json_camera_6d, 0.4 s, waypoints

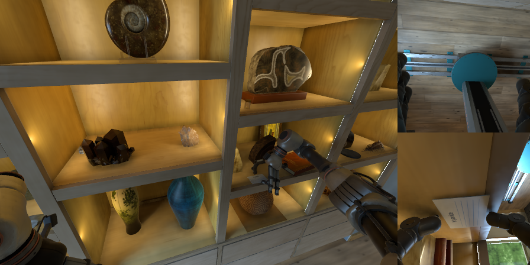R 288 221 781, -52 82 24, 26 42 -87, 49, tips 0 -34 130, 23 103 129, 0 33 132, -23 103 129. L -295 335 351, 8 86 50, 96 -21 21, 126, tips 0 76 145, 23 -74 147, 0 -74 147, -23 -74 147. Base. Camera 1471, 0 -90 -43
{"right": {"position": [0.288, 0.221, 0.781], "rotation": [0.815, 0.391, 0.428, 0.257, 0.418, -0.871], "gripper": 0.049, "thumb": [0.000, -0.034, 0.130], "index": [0.023, 0.103, 0.129], "middle": [0.000, 0.033, 0.132], "ring": [-0.023, 0.103, 0.129]}, "left": {"position": [-0.295, 0.335, 0.351], "rotation": [-0.283, -0.459, 0.842, 0.956, -0.205, 0.210], "gripper": 0.126, "thumb": [0.000, 0.076, 0.145], "index": [0.023, -0.074, 0.147], "middle": [0.000, -0.074, 0.147], "ring": [-0.023, -0.074, 0.147]}, "base": [0.000, 0.000, 0.000]}

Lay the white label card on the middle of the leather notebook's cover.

{"right": {"position": [0.290, 0.221, 0.780], "rotation": [0.816, 0.391, 0.426, 0.256, 0.415, -0.873], "gripper": 0.040, "thumb": [0.000, -0.030, 0.129], "index": [0.023, 0.103, 0.129], "middle": [0.000, 0.028, 0.131], "ring": [-0.023, 0.103, 0.129]}, "left": {"position": [-0.295, 0.335, 0.352], "rotation": [-0.284, -0.459, 0.842, 0.956, -0.205, 0.210], "gripper": 0.126, "thumb": [0.000, 0.076, 0.145], "index": [0.023, -0.074, 0.147], "middle": [0.000, -0.074, 0.147], "ring": [-0.023, -0.074, 0.147]}, "base": [0.000, 0.000, 0.000]}
